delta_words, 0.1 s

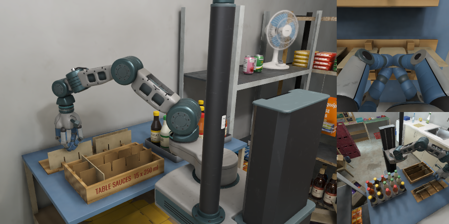R -413 525 1075, -1 100 0, -100 -1 9, 3, tips 0 -11 156, 11 0 157, 0 11 157, -11 0 156. Base. Camera 613, 0 32 95, 100 -1 0

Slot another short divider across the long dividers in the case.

R up 14 near 1 close 3t500526481i459500463m500459463r539500465 B500500500
